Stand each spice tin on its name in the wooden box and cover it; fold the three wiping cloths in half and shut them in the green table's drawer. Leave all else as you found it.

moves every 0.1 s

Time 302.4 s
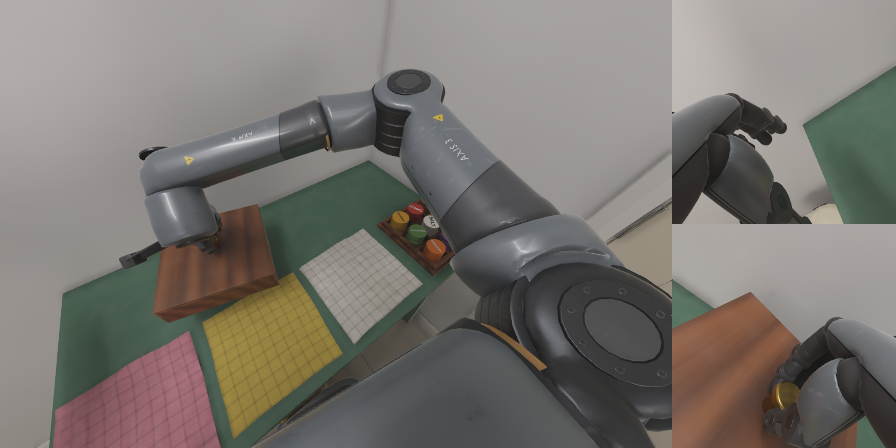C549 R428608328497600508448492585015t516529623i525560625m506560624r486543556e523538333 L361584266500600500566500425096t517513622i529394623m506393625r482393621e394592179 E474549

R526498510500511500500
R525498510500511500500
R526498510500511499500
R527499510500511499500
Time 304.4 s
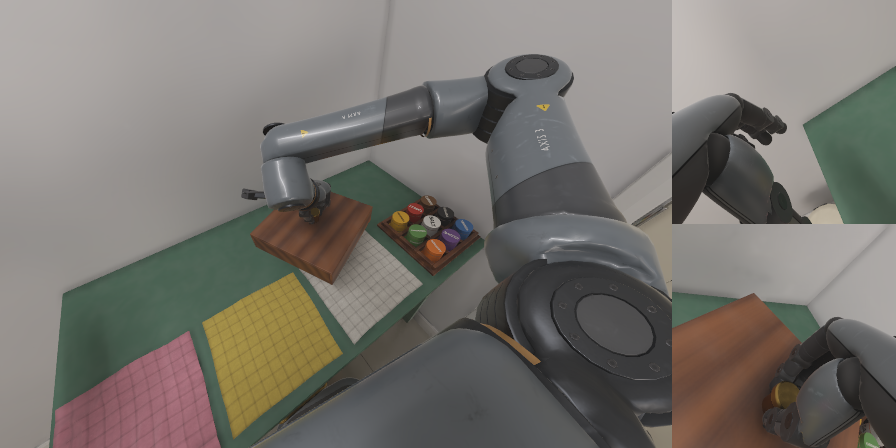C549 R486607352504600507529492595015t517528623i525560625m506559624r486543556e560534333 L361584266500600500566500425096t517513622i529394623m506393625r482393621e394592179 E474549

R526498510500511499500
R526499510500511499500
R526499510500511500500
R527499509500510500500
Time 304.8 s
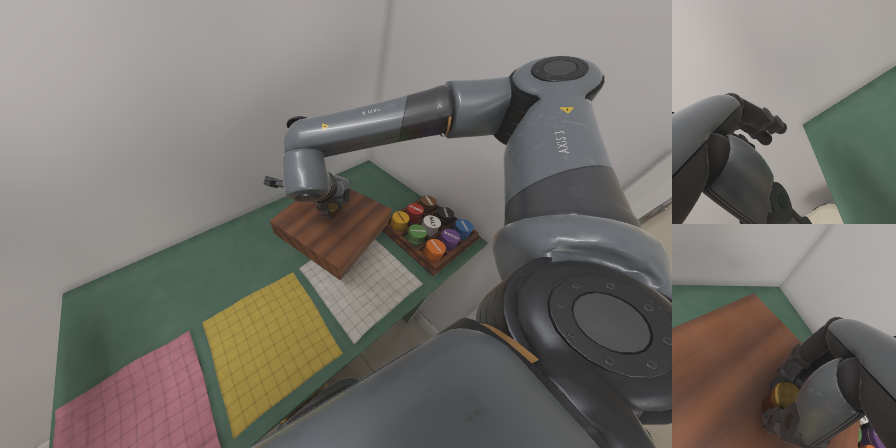C549 R498608357505600506544492589015t517528623i525560625m506559624r486543556e568534331 L361584266500600500566500425096t517513622i529394623m506393625r482393621e394592179 E474549

R527498507501508500500
R527498506501505500500
R528499505500504499500
R528499504500504499500
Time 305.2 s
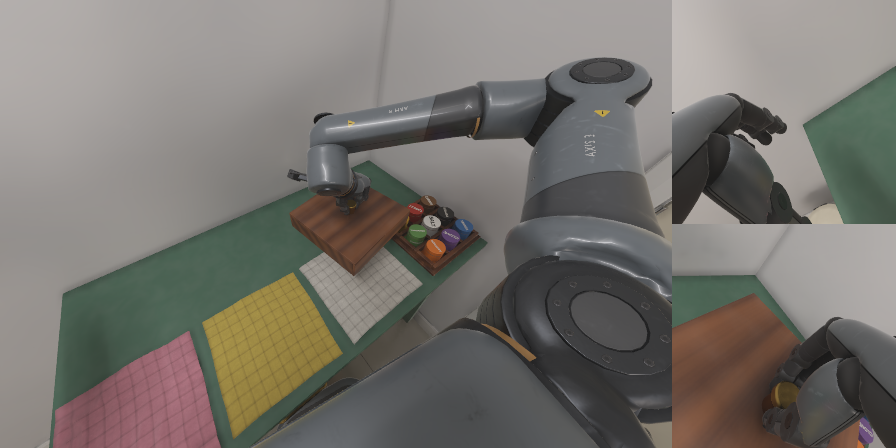C549 R510608359507600506551491585015t518528623i525560625m506559624r486543556e577533327 L360584266500600500566500425096t517513622i529394623m506393625r482393621e394592179 E474549

R528499503500504500500t503529489
R528499504500503500500
R528499504500503500500
R528499503500504500500
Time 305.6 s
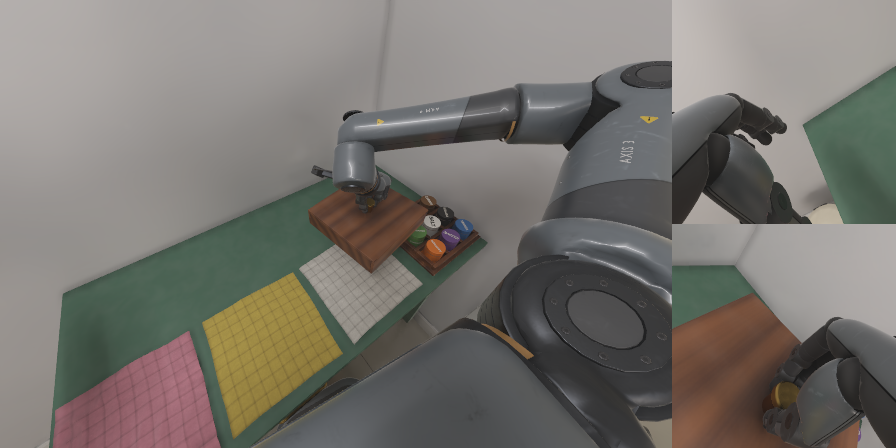C549 R523608361506600506556492583015t517528623i525560625m506559624r486543556e586533321 L360584266500600500566500425096t517513622i529394623m506393625r482393621e394592179 E474549

R527499503500504500500
R527499504500504500500
R528499504500504499500
R528499504500503499500
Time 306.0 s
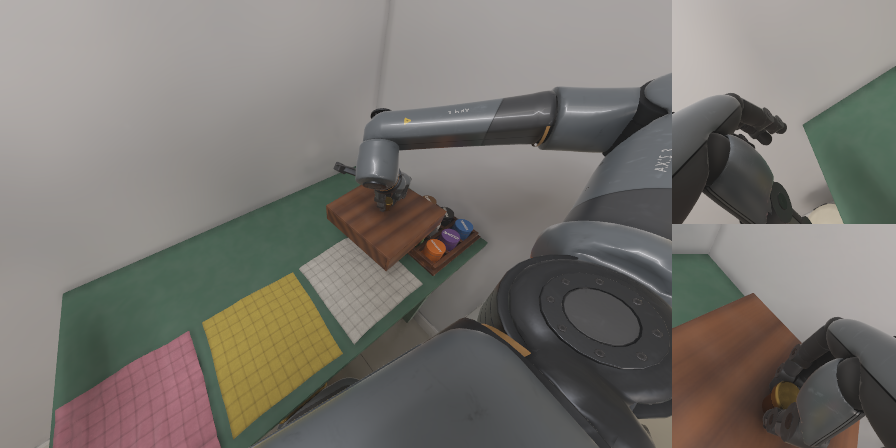C549 R535608363507600505561491579015t517528623i525560625m506559624r486543556e594532313 L360584266500600500566500425096t517513622i529394623m506393625r482393621e394592179 E474549

R528499503500503500500
R528499503500504500500
R528499504500504500500
R527499504500504500500
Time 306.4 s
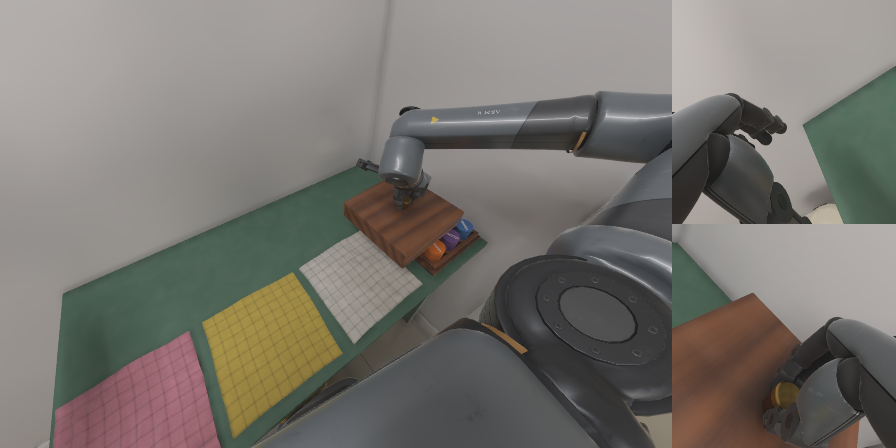C549 R547609365507600505565492576015t517528623i525560625m506559624r486543556e601532305 L360584266500600500566500425096t517513622i529394623m506393625r482393621e394592179 E474549

R527499504500503500500
R528499504501503500500
R528499504501503500500
R528500504500502500500
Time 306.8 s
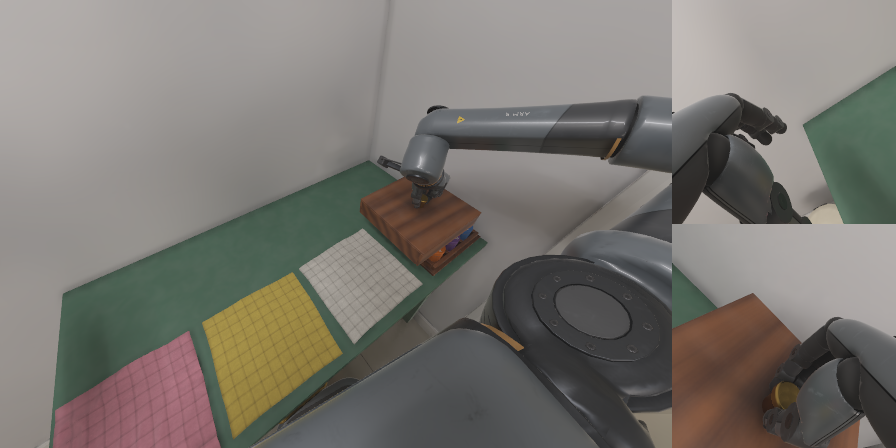C549 R560609367507600505568491573015t517528623i525560625m506559624r486543556e605531298 L360584266500600500566500425096t517513622i529394623m506393625r482393621e393592179 E474549

R528500505
R526502505
R524505504
R521507504
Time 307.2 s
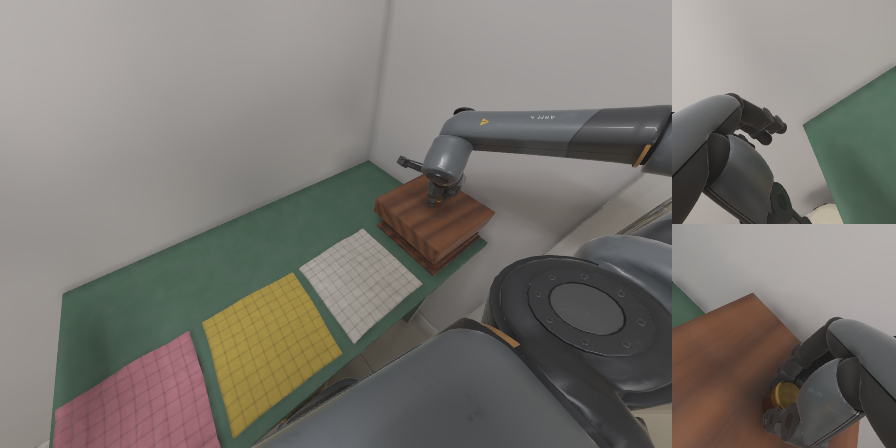C549 R571611369507600505568492573015t517528623i525560625m506559624r486543556e608530291 L360584266500600500566500425096t517513622i529394623m506393625r482393621e393592179 E474549

R513512502
R505515501
R501513501
R500509500
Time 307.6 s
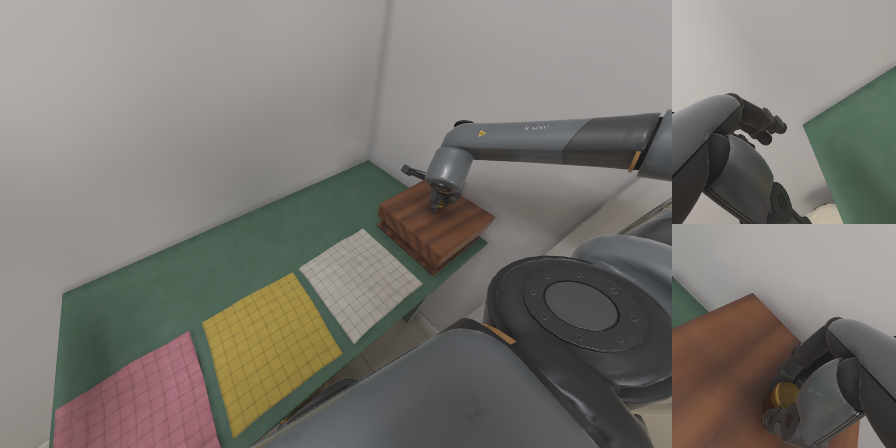C549 R574618370507600505568492573015t517528623i525560625m506559624r486543556e608531292 L360584266500600500566500425096t517513622i529394623m506393625r482393621e394592179 E474549

R500504499500501500500
hold
hold
hold
hold
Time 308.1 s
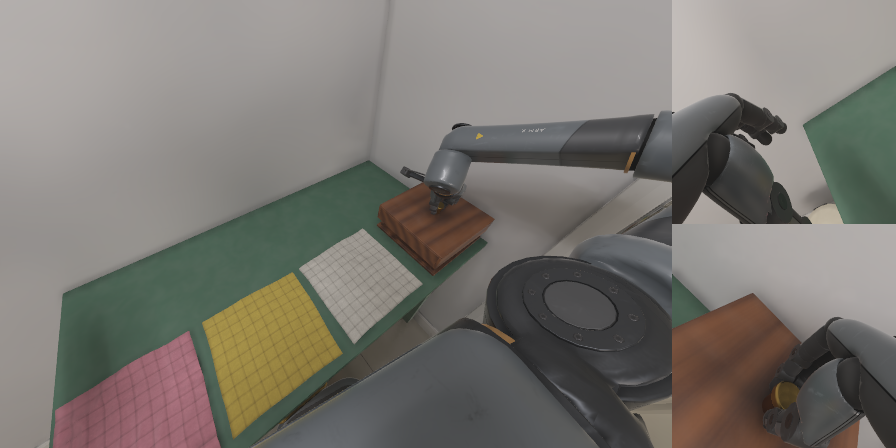C549 R574619370507600505569492572015t517528623i525560625m506559624r486543556e608531293 L360584266500600500566500425096t517513622i529394623m506393625r482393621e394592179 E474549

hold
Rt502529489i498480492
hold
hold
R500499499500499500500
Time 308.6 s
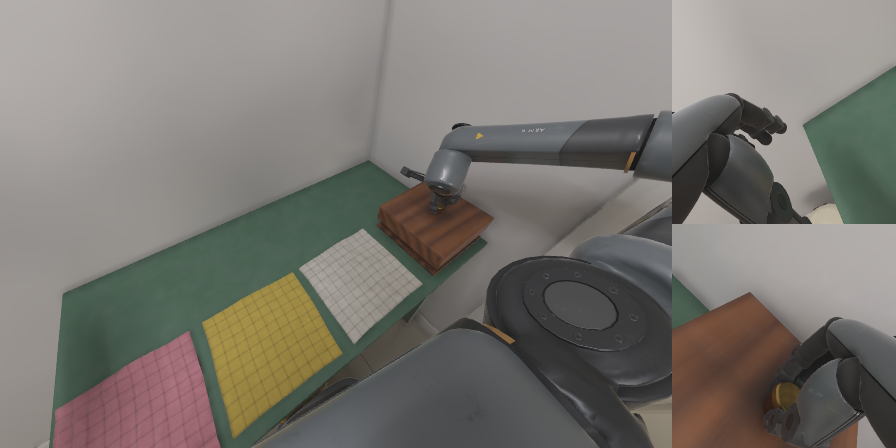C549 R574619370507600505569492572015t516528623i525560625m506559624r486543556e608531293 L360584266500600500566500425096t517513622i529394623m506393625r482393621e393592179 E474549

R501501500
R501503500500499500500
R502503500499498501500
R502502500
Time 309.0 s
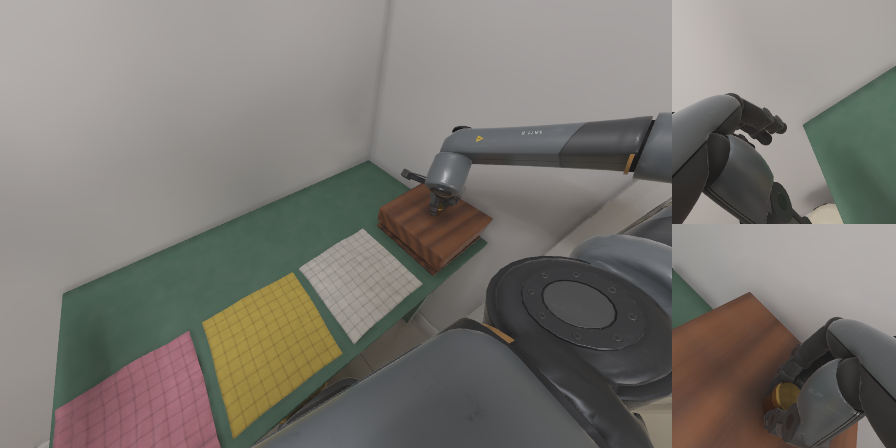C549 R574620370507600504567493574015t516528623i525559625m506559624r486543556e608531292 L360584266500600500566500425096t517513622i529394623m506393625r482393621e394592179 E474549

R501502500500499500500
R500502500
R500502500
R500503500
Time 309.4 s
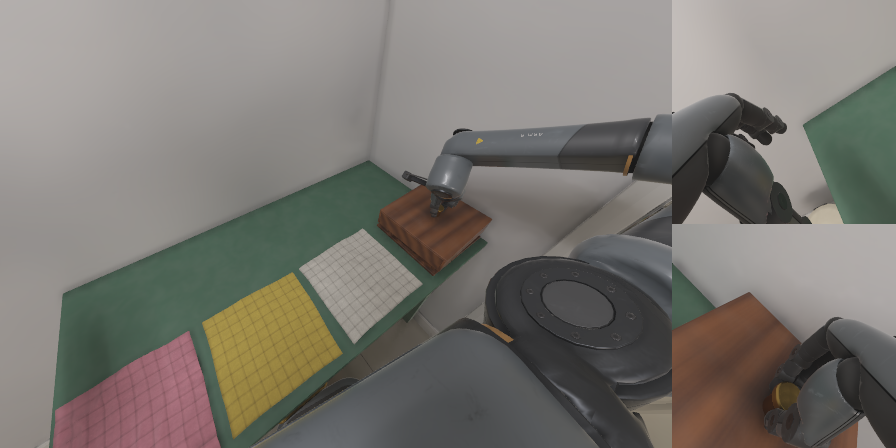C549 R575622370507600504567493574015t516528623i525559625m506559624r486543556e608531293 L360584266500600500566500425096t517513622i529394623m506393625r482393621e394592179 E474549

R500503499
R500503499
R500498499t505529489
hold
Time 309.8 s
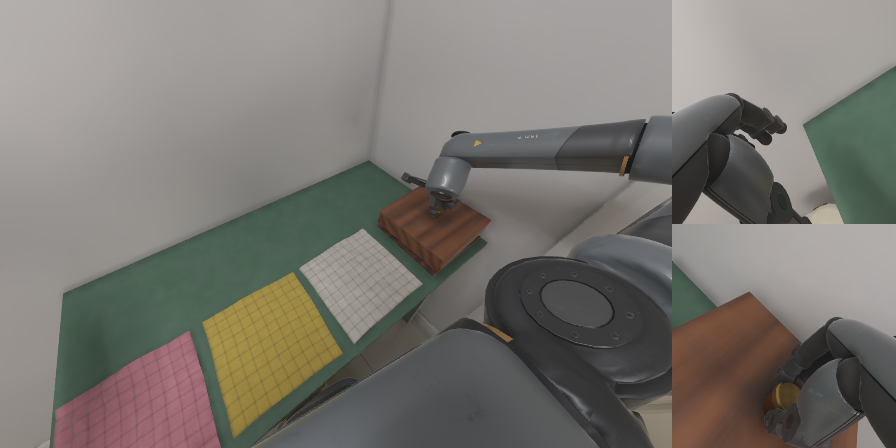C549 R575623370507600504567493574015t516528623i525559625m506559624r486543556e608531294 L361584266500600500566500425096t517513622i529394623m506393625r482393621e394592179 E474549

hold
hold
hold
hold
